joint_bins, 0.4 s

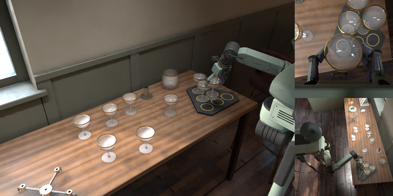R joints 84 96 -73 113 -92 86 40, 704 -221 190, 37 -7 -93, -19 -98 -1, 89. Torso joints 604. Base. Camera -70 813 900, 68 -49 -55, -60 -80 -1

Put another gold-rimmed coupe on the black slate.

133 122 120 99 122 121 100 173 128 128 128 128
